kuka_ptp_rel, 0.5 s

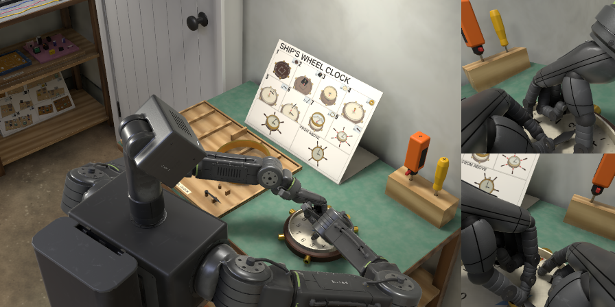R joints 67 48 -90 106 33 -47 97, 559 -122 831, 9 44 -90, 98 -19 1, 45, tips 17 0 104, 14 80 105, 5 37 61, -8 34 54, -18 33 49. L joints 65 16 -81 74 80 -35 22, 557 -105 840, -22 -45 -86, -80 59 -10, 0, tips 19 -36 102, 15 -43 103, 5 -37 59, -8 -34 52, -18 -33 47. Torso joints 680. Base. Camera -530 -652 2054, 61 48 -63, 61 -79 -1

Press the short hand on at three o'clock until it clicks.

R: PTP_REL {A1 -0.02, A2 0.06, A3 0.01, A4 0.15, A5 -0.10, A6 -0.07, A7 0.08}
R: GRIP(42.5)
L: PTP_REL {A1 0.10, A2 -0.28, A3 0.03, A4 -0.29, A5 0.42, A6 -0.53, A7 0.12}
L: GRIP(10.2)
L: SET_thumb({thumb_x -0.6, thumb_y 5.1, thumb_z 1.7})
L: SET_index({index_x -0.9, index_y -6.5, index_z 1.5})
L: SET_middle({middle_x 0.0, middle_y 1.1, middle_z 2.8})
L: SET_ring({ring_x -1.0, ring_y 0.9, ring_z 1.4})
L: SET_little({little_x -0.2, little_y 0.0, little_z 1.3})
